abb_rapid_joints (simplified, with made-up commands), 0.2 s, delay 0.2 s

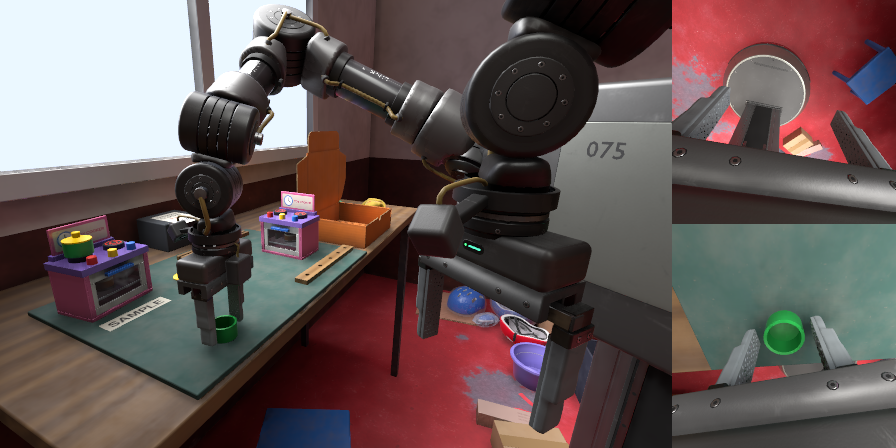R joints -53 141 34 115 -52 14 22, 478 -352 830, 0 0 -100, -71 -70 0, 56. L joints 131 -8 -102 122 -53 26 -136, 314 -38 931, 0 0 -100, 0 -100 0, 110. Torso joints 596. Camera 537 125 1122, -44 -85 -28, -89 46 2
T_ROB_R: MoveAbsJ [-52.7,141.1,34.0,114.7,-51.6,14.0,21.8], v10, fine, tool0;
T_ROB_R: g_MoveTo 56.3;
T_ROB_L: MoveAbsJ [131.2,-7.5,-101.6,121.6,-52.9,25.7,-136.4], v10, fine, tool0;
T_ROB_L: g_MoveTo 110.0;
Set_torso [596.4];

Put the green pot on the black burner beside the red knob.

T_ROB_R: g_MoveTo 36.3;
